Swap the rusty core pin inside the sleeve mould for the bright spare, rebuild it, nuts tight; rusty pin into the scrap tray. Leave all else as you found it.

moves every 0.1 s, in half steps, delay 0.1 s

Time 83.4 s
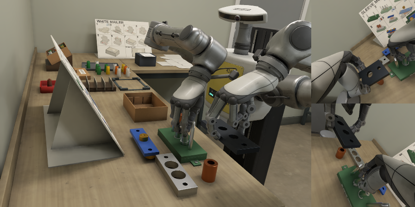C520 R525579419499600504437502422008t516538634i526564635m506560635r489547560e503526517 L543561383498600499593503537049t513483634i526418635m509418635r489453560e652539398

Rt495516495 Lt499453484
R502502504t495516495 Lt499453484
R502502504t495516494 Lt500453484
R502502504t495516494 Lt500453484
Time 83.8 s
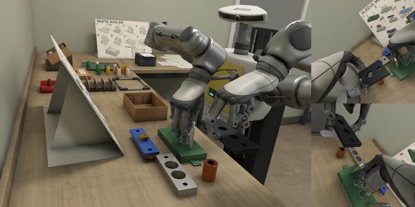C520 R525581419499600504437502422008t516538634i526564635m506560635r489547560e503526517 L543561383498600499593503537049t513483634i526418635m509418635r489453560e652539398

R502502504t495516494 Lt500453484
R502502504t495516495m500496498 Lt500453484
R502502504t495516495 Lt500453484
R500502504t495516495 Lt500453484
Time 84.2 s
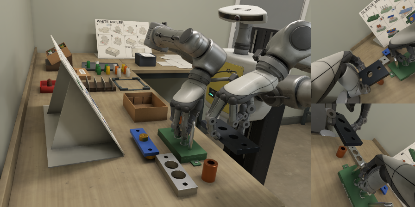C520 R525582419499600504437502422008t516537634i526564635m506559635r489547560e503527517 L543561383498600499593503537049t513483634i526418635m509418635r489453560e652539398

R499504503t495516494 Lt500453484
R499504503t495516494 Lt500453484
Rt495516494 Lt500453484
Rt495516494 Lt500453484
Rt495516495 Lt500453484
Rt495516495 Lt500453484
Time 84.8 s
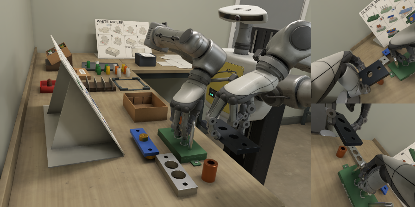C520 R525582419499600503437502422008t516537634i526563635m506559634r489547560e503527516 L543561383498600499593503537049t513483634i526418635m509418635r489453560e652539398

R502502504t495516495 Lt500453484
R502498504t495516494 Lt500453484
Rt495516494 Lt500453484
Rt495516494i498489496 Lt500453484
Rt495516495 Lt501453484
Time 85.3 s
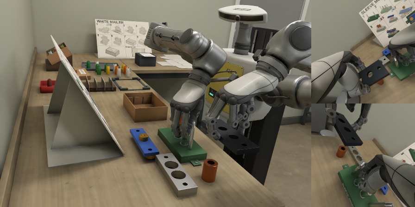C520 R525582419499600504437502422008t516537634i526563635m506559634r489547560e503527516 L543561383498600499593503537049t513483634i526418635m509418635r489453560e652539398

Rt495516495 Lt501453484
Rt496510497i498493498m500497499 Lt501453484
R499498503t499503500i499498500m500499500 Lt501453484
R499496503t500499500i500501500m500501500 Lt501453484
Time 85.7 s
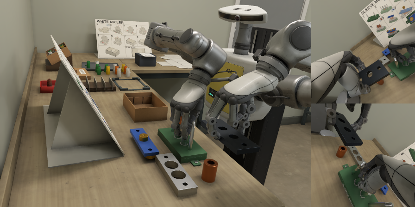C520 R525582419499600504437502422009t516536634i526564635m506559635r489547560e503527516 L543561383498600499593503537049t513483634i526418635m509418635r489453560e652539398

Lt501453484
R502492504t500500499i500501499m500502499 Lt501453484
R502478504t500500499i500501500m500502500 Lt501453484m497525491
R502458504t500497499i500504500m500504500 Lt501453484
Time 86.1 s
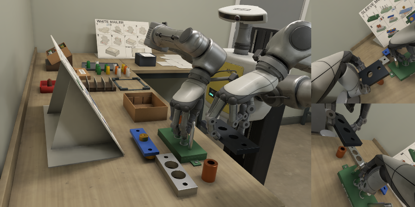C520 R525580419499600504437502423012t516535634i526565635m506561634r489547560e503526517 L543561383498600499593503537049t513483634i526418635m508418635r489453560e652539398

R502436504t499493500i500507500m500510501r500498504 Lt501453484
R503424507t499497501i500502500m500506501r500497507 Lt501453484
R503434516t499496501i500503501m500506501r500497507 Lt501453484
R499454531t499495500i500506500m501507500r500499506 L501494506t501453484
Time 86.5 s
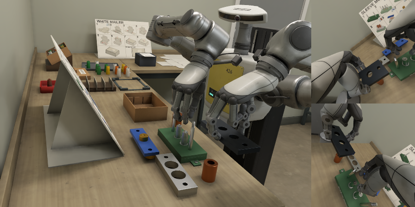C520 R525566420499600504437502423024t515530634i526570635m506570635r489544567e505519519 L543561383498600499593503537049t513483634i525418635m507418635r489453560e652539398

R495476559497500499500t499491500i500509500m501510500 L494494516t501453484
R495490583t499493500r500500503 L489492529t501453484
R495496603497500499500i500504500m500504500 L481490546t501453484
R496498609t500499500 L475492557t501453484
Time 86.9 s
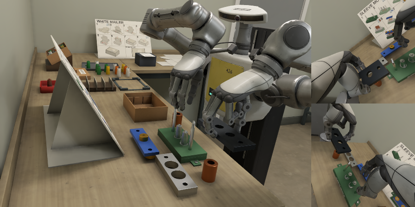C520 R524563433499600501437500422041t514522634i526579635m507579635r489544571e498515527 L541561387498600499593503537049t513483634i525418635m507418635r489453560e651538398

R494498610499500498500 L468492571t501453484
R494504599 L464492577t501453484
R496518576e463514545 L462494582t501453484
R500530548502500499500e474522525 L462494582t500453484
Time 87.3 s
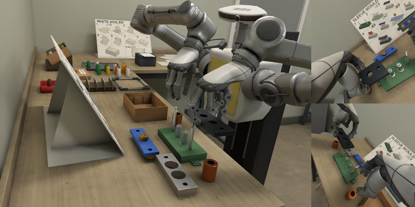C520 R523565457499600499437499422042t514522634i526580635m507580635r489544571e485514546 L533561405498600499593502537049t513483634i525418635m507418635r489453560e645525400

R500536524 L464492577t500453484
R502530510 L466492572t500453484
R502516504 L473492562t500453484
R502504504 L482496547t500453484
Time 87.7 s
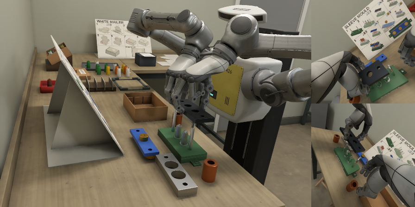C520 R523571459500600500437500422042t514522634i526580635m507580635r489544571e483517547 L525561420498600499593502537049t513483634i525418635m507418635r489453560e636512405

L489502529t500453484
L494506516t500453484
L499502507t500453484
Lt500453484
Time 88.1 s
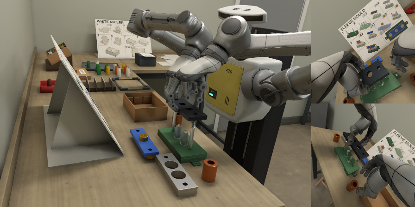C520 R523571459500600500437500422042t514522634i526580635m507580635r489544571e483517547 L523563424498600499593502537049t513483634i525418635m507418635r489453560e634509406

Lt500453484
Lt500453484
Lt500453484
Lt500453484
Lt500453484
Lt500453484
Lt500453484
L502496504502500499500t500453484
Lt499453484
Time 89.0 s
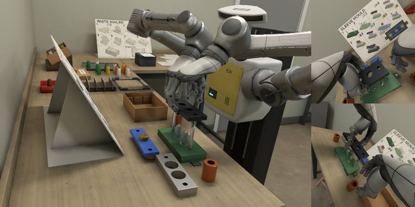C520 R523571459500600500437500422042t514522634i526580635m507580635r489544571e483517547 L523563424498600499593502536049t513483634i525418635m507418635r489453560e634510406

L501496502502502499500t499453484
L501498502504502498500t499453484
L501502502t499453484
L500504504t499453484
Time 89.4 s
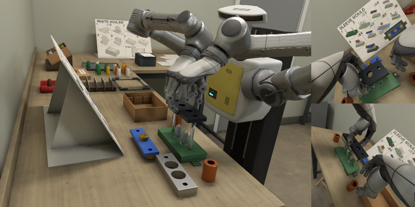C520 R523571459500600500437500422042t514522634i526580635m507580635r489544571e483517547 L523564424499600502593501536049t513483634i525418635m507418635r489453560e634510406

L502504504t499453484
L502504504t499453484
L502504504t499453484
L502504504t499453484
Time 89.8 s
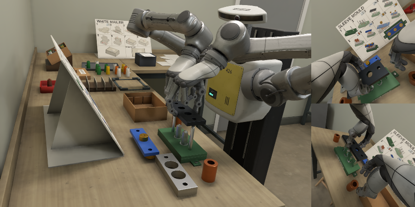C520 R523571459500600500437500422042t514522634i526580635m507580635r489544571e483517547 L523566424499600502593500536049t513483634i525418635m507418635r489453560e634510405

Lt499453484
Lt499453484
Lt499453484
Lt499453484
L501496502t499453484
L501508502t499453484e493506494
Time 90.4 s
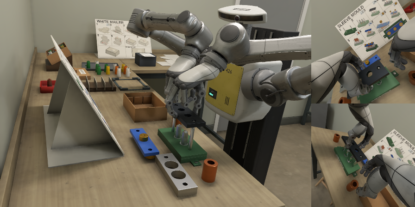C520 R523571459500600500437500422042t514522634i526580635m507580635r489544571e483517547 L523567424499600502593501536049t513483634i525418635m507418635r489453560e633510405

L502522504t499453484
L502534504t499453484
L502540504t498453484
L502542504t498453484
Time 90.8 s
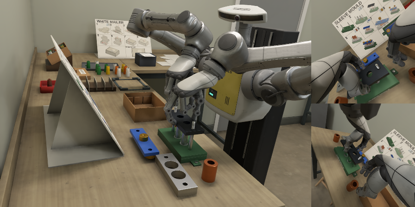C520 R523571459500600500437500422042t514522634i526580635m507580635r489544571e483517547 L523575424499600502593500536049t513483634i525418635m507418635r489453560e632512404

L503538503t498453484
L503532501t498453484
L501524502t498453484
L502518504t498453484
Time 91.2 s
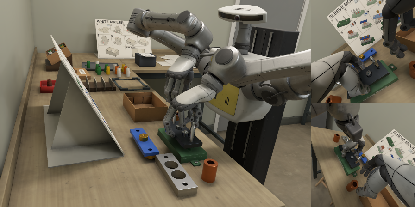C520 R523571459500600500437500422042t514522634i526580635m507580635r489544571e483517547 L523583424499600502593500536049t513483634i525418635m507418635r489453560e631513403

L502512504t498453484m500524491
L502504504t498453484
Lt498453484
Lt498453484
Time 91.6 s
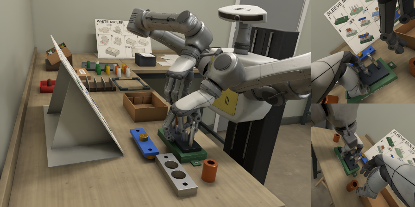C520 R523571459500600500437500422042t514522634i526580635m507580635r489544571e483517547 L523586424499600502593501536049t513483634i526418635m508418635r489453560e630513403

Lt498453484
L502498504t497468492i499515497m499516495
L502496504t499492499i500504499m500504499
Lt500501500i500499500m500499500
hold
Li499500500
Lt500500499i500499500m500499500
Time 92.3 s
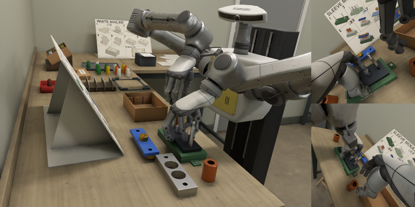C520 R523571460500600500437500422042t514522634i526580635m507580635r489544571e483517547 L523586424499600502593501536054t513486634i526416635m508416635r489453560e630513403

Lt500503500i500497500m500497500
Lt499506500i500493500m499493500r500502504
L501492502t499504500i500493500m499493500r500503507
L501480502t500501500i500496500m499497500r500503507
L501460502t500498500i500501500m499501500r500501506
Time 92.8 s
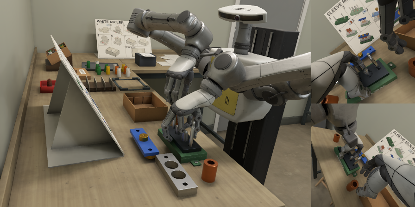C520 R523571460500600500437500422042t514522634i526580635m507580635r489544571e483517546 L523585424499600502593501536066t512491634i526409635m508408635r489456566e630513403

L502436504
L501420502t500498500i500502500r500500503
L501418497e508492508
L499430487t500498500i500502500m500502500
